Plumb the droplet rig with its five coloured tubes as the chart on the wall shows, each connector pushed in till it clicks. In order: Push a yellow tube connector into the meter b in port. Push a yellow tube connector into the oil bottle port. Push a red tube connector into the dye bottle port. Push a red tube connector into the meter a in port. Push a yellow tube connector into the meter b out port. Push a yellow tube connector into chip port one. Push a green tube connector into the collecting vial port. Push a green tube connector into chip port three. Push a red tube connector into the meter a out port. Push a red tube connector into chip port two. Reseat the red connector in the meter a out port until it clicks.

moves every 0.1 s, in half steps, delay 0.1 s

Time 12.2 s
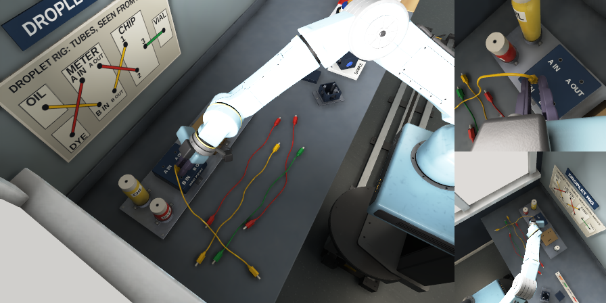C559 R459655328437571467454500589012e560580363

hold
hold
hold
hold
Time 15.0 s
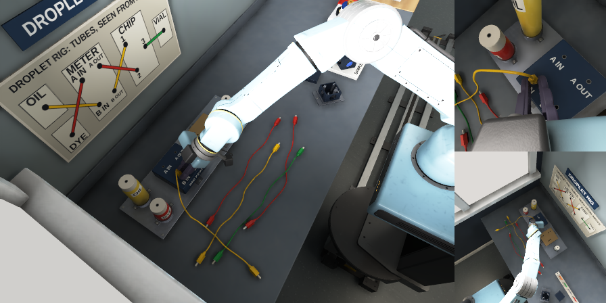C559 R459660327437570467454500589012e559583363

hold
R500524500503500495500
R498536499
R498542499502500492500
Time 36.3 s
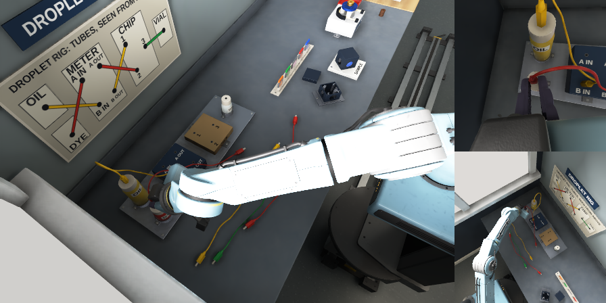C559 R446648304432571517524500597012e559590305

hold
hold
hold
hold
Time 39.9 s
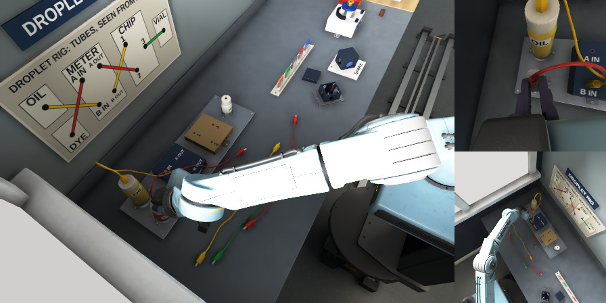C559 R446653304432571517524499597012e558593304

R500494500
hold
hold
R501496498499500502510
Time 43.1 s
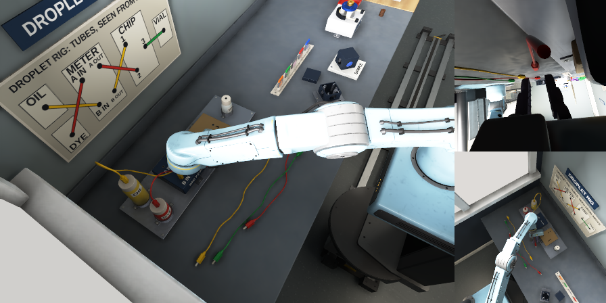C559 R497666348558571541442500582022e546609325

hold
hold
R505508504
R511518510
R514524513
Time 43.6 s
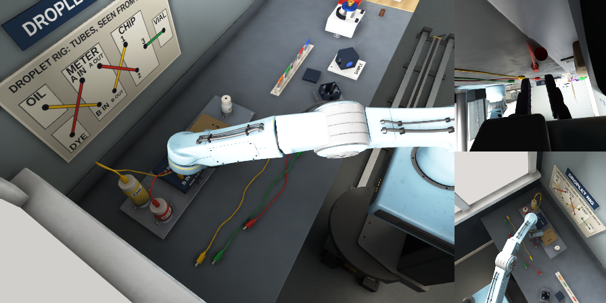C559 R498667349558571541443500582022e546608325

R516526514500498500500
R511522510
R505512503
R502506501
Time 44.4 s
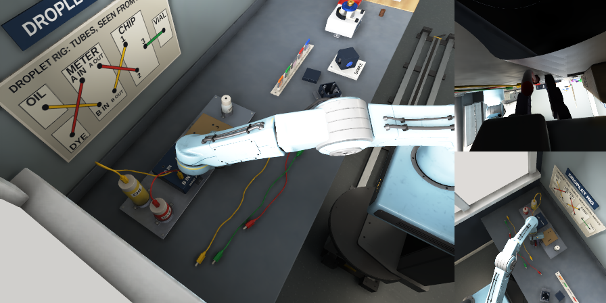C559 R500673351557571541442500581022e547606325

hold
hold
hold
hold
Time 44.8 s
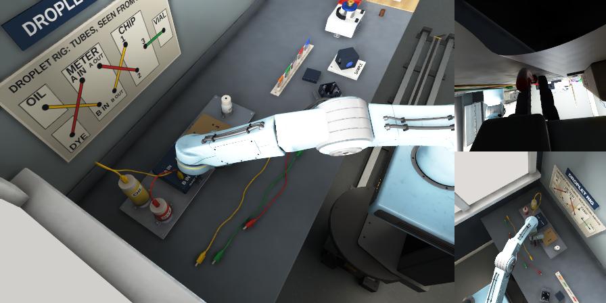C559 R500672351557571541442500581012e547606325

hold
hold
R500488500503498504500
R500474500506496511500
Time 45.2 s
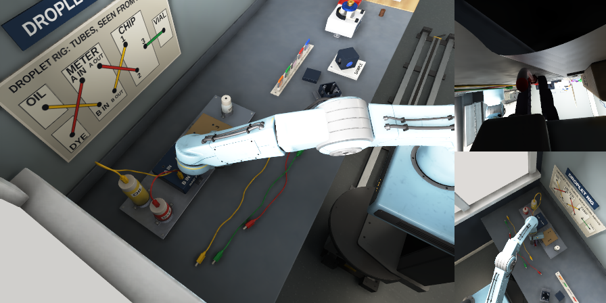C559 R500672351557571541442500581012e547606325

R498456499510490527500
R496442498513486539500e551398462
R491430491512484550500e566386462
R484426488507482556500
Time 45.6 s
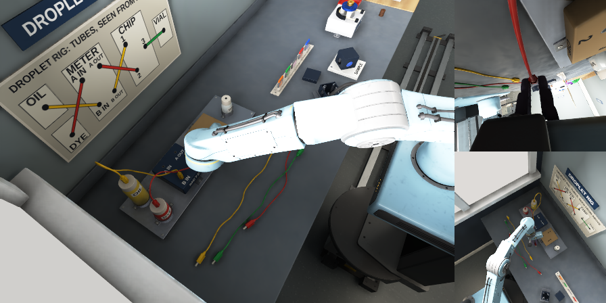C559 R500662351537578551438480576012e553591321

R468426483497482558500
R448428478488484558500
R428436475480484557500
R412444472473484554500
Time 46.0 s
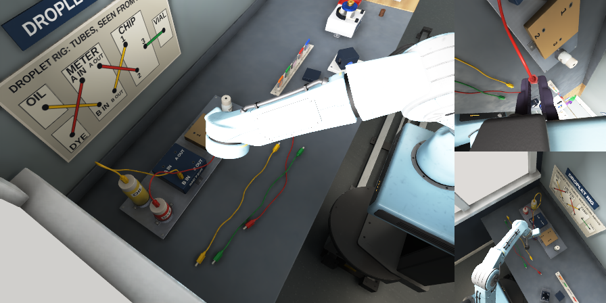C559 R491646347495587549443457570012e568570318

R398456472468484549500
R393470474465484546500
R394488477459484540500
R397500479454484538500
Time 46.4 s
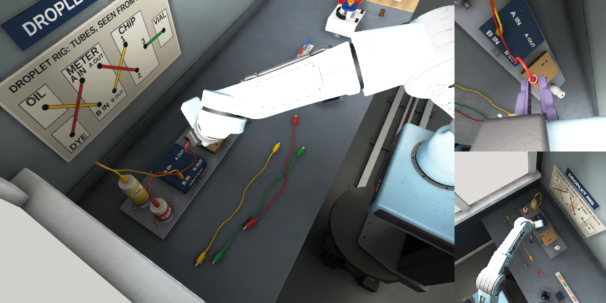C559 R470638341459588525450456574012e569567326

R406514483448484531500
R418530486447482524500
R434544491444482516500
R448556493443482509500
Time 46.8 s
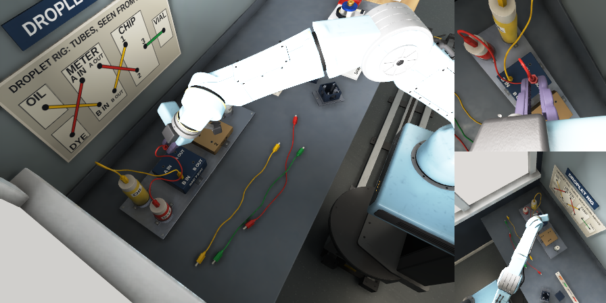C559 R451642336441580488448475582012e561575344

R468556498453484502500
R482552500467488500500
R493540501480492500500
R497528501
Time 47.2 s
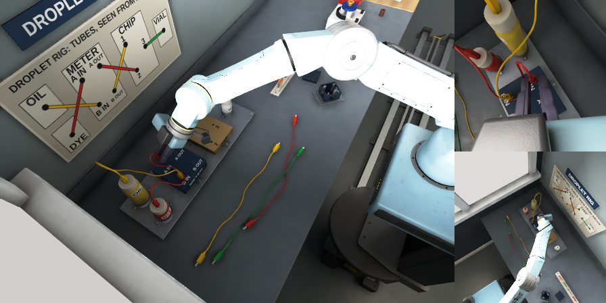C559 R445653336443571459441499580012e553593363

R499514502
hold
hold
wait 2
R500504500
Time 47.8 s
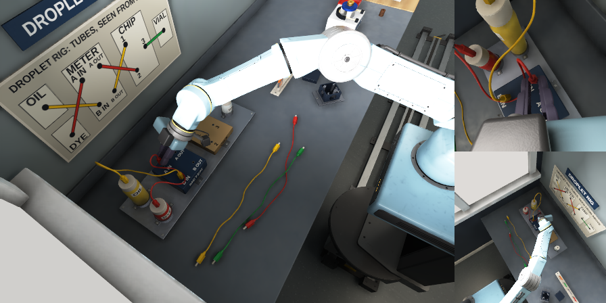C559 R445656336443570457440500580012e552596365

R500510500
R499516502
R499520502
R500520500
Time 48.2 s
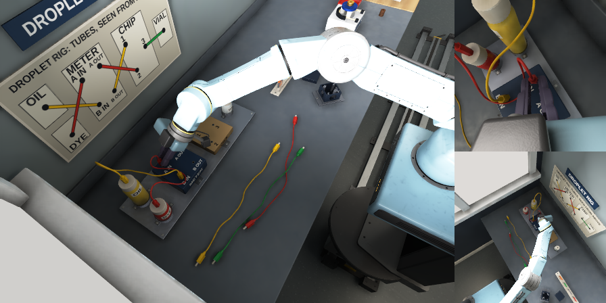C559 R445658336443570457440500580012e552597366

R500518500
R500518500
R500520500
hold
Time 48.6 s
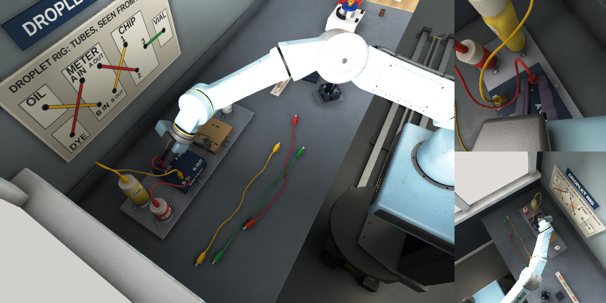C559 R445659336442569457440500580012e552599367

hold
hold
R498528499503500495500
R498540499505500494500
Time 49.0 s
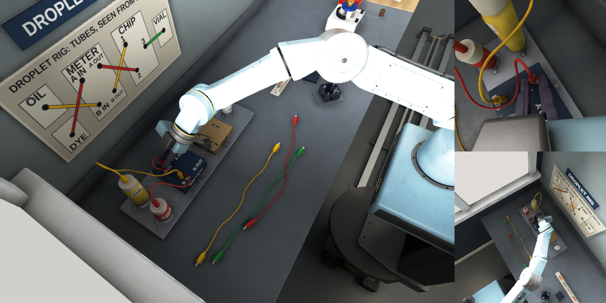C559 R445660336442569457440500580012e552599367

R498550499506500492500
R498556499
R498556499502500490500
R500552500
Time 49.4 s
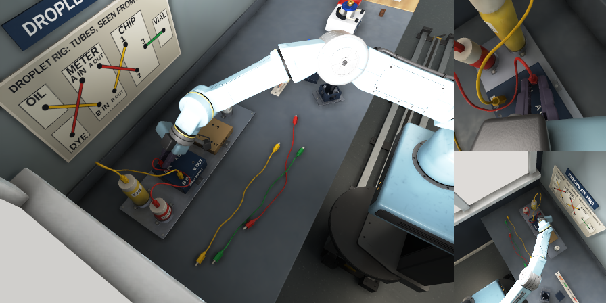C559 R445661336442570458440498580012e551599366

R500530500502500492500
R500514500500500496500
R500504500
R500496500499500497500
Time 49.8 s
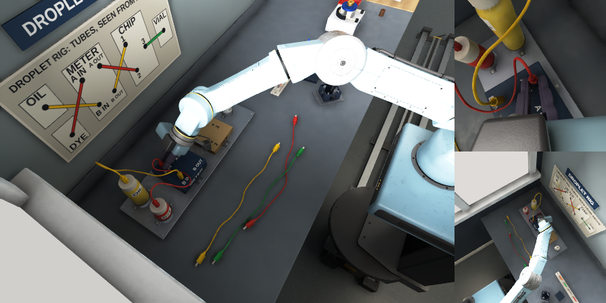C559 R445662336443570458440499580012e551600366

R500494500
hold
hold
R502494501500500500510
R503496499
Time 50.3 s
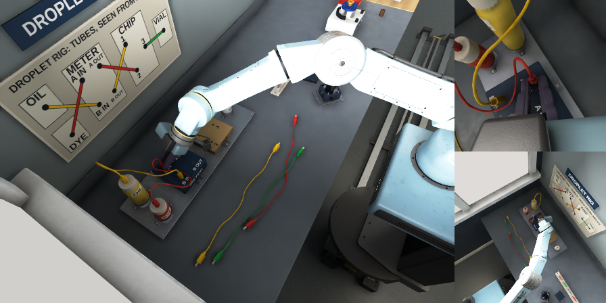C559 R445662336444571457440500580012e551600366

R503498499
hold
R506496501
R513484501498502499500
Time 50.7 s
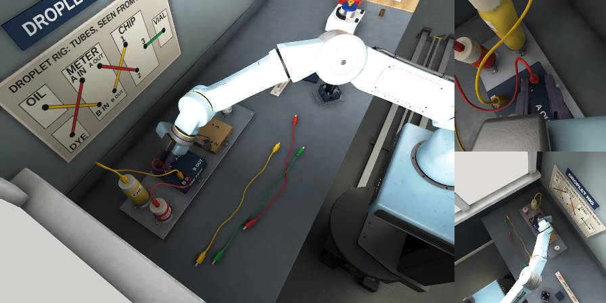C559 R445661336443571457440500580022e551599366

R519466498494510495500
R526454492488518488500
R527448484482526478500
R524454478475534473500
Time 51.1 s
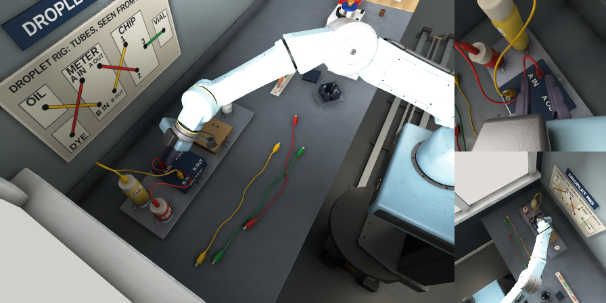C559 R449654335443571458446506584022e555591366

R522460468472540469500
R522464466472540469500
R520468461472540469500
R521472459472538469500
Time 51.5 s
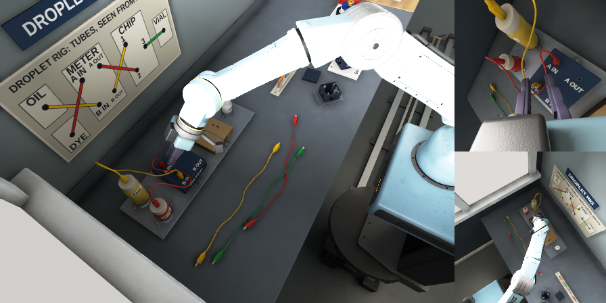C559 R454645329447574459475533591022e559581358

R522478457472538469500
R521482455472540469500
R520486452472542469500
R521492450472542469500
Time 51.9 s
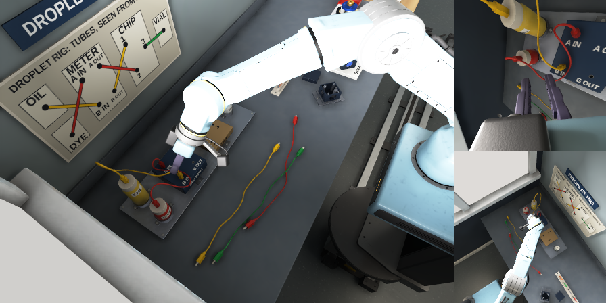C559 R459640320452577458511553584022e561575349

R520498452470540470500
R521504450469542468500
R520510452470542466500
R518514451471542469500
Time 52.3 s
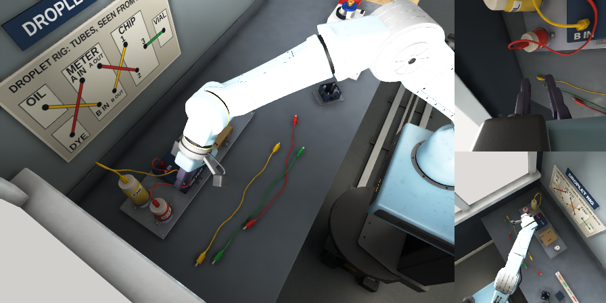C559 R463639309456578455549562561022e563573341

R518520453471544469500
R517524455471542469500
R514528460472540469500
R512530464472540469500
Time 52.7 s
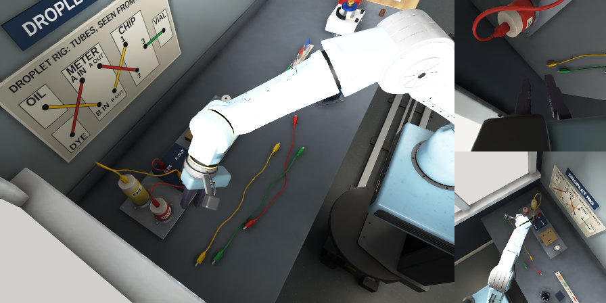C559 R467643299460578451577557527022e563572334

R513532462470540470500
R512536466471540471500
R510538469472538469500
R510540469472538469500
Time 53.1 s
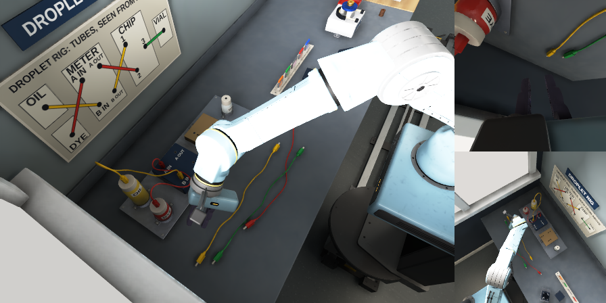C559 R470650291461575447591540490022e562575330

R508542473471540471500
R508544473471540471500
R507542477476534476500
R504542482481528480500
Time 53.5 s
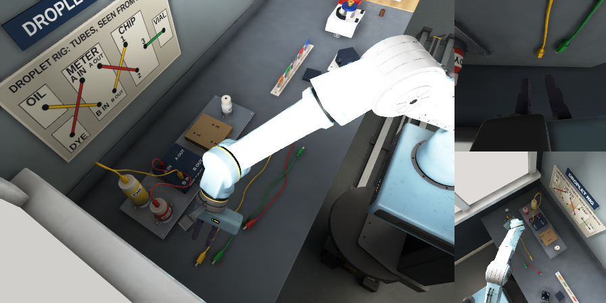C559 R472659285461572443589514457022e560578327

R501532487488516488500e492518489
R499518493494506495500
R499508497499502497500
hold
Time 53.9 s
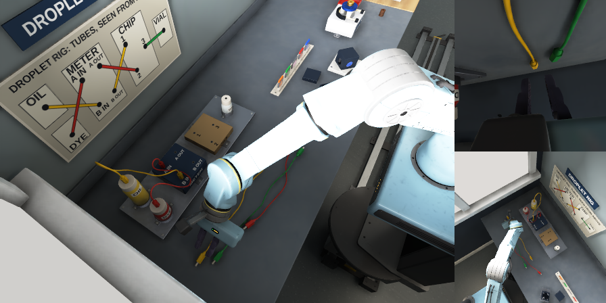C559 R472666282461571441583500445022e558582326

hold
hold
hold
R498508495
R494518489
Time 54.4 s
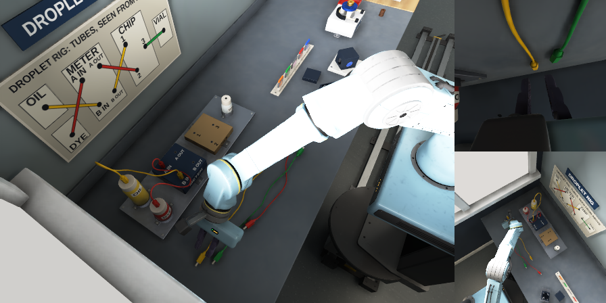C559 R472666282461571441583500444022e558582325

R492526485500502500500
R491528487
R493522492
R495512496
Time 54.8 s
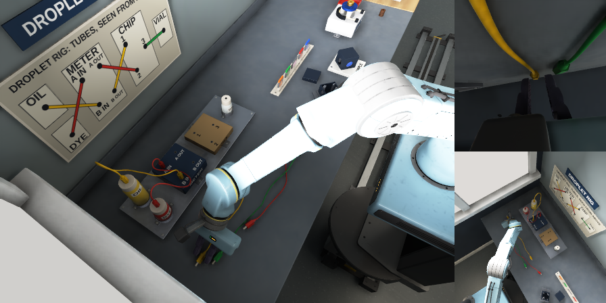C559 R471672279460571442583500444022e556586323

R499506497
hold
hold
R499498502500500500478
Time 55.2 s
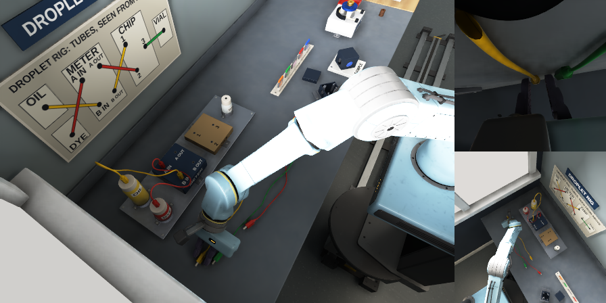C559 R470673279460571442583500444022e555588323

hold
hold
hold
hold
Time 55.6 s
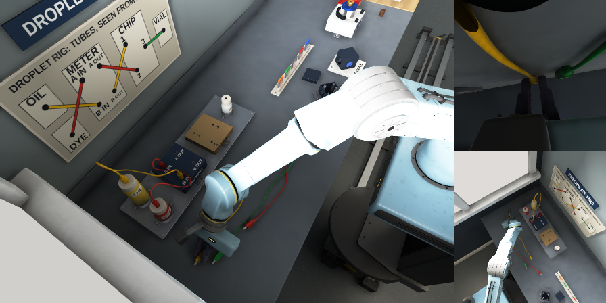C559 R470673279460571442583500444013e555588323

hold
hold
hold
R505490503505498504500
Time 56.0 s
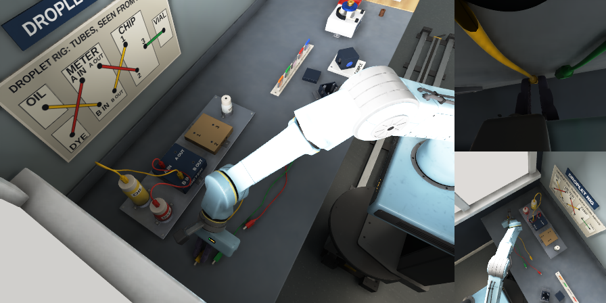C559 R470673279460571442583500444012e555588323

R512480508510496507500
R523470517523490513500
R529466527536482517500
R537468535544478518500
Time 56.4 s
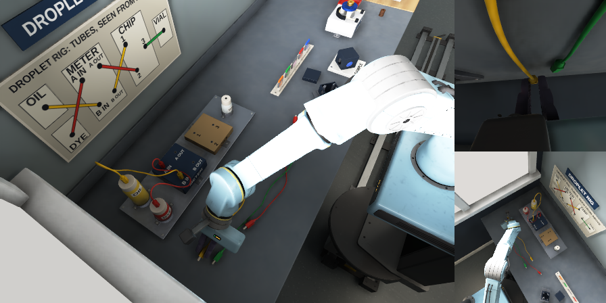C559 R473668282458575448585513449012e558582323

R540474543547476518500
R541480550548472516500
R539480554547468513500
R536480561548464511500
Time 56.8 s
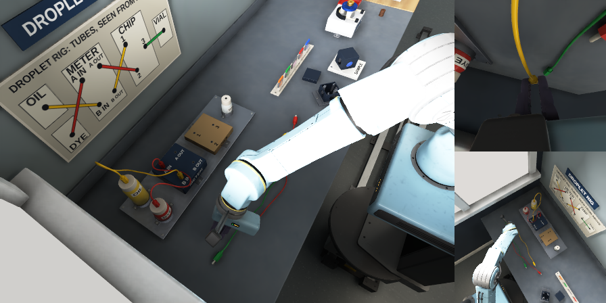C559 R482662291456584467590537476012e567571318

R532480568548464511500
R524482571546462510500
R516482569541462511500
R503482570540464510500
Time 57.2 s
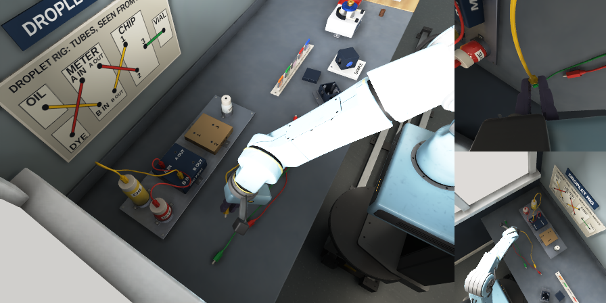C559 R488658305456588484587546516012e575563317

R495482568539466511500
R483482565539464511500
R476482561541466512500
R467484557542468513500
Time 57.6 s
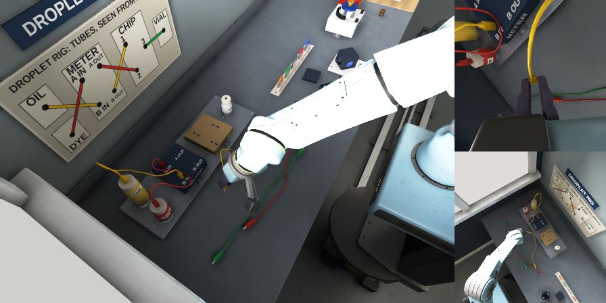C559 R486654320451587497574543551012e577561320

R458486551544466514500
R452490550547468513500
R449494547550472512500
R450500536547476509500
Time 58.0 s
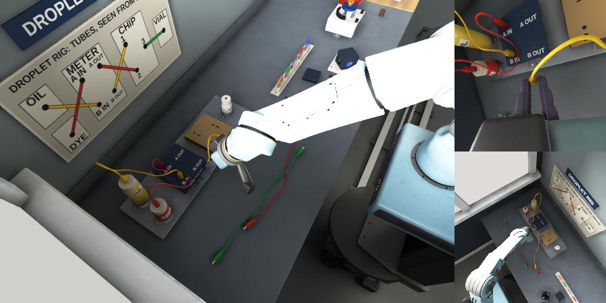C559 R477651332442580513554526580012e574563318

R449506529544480505500
R457514522536486504500
R466520515525490503500
R480518510
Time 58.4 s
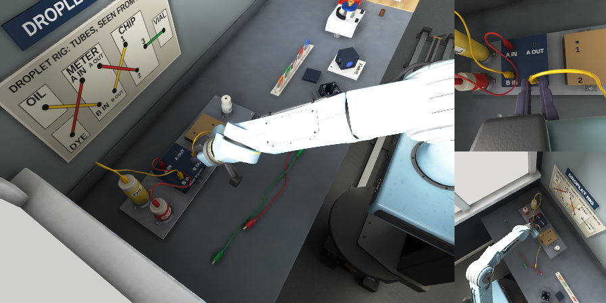C559 R467653337437573527541502591012e569573310

R489516506504500502500
hold
hold
hold
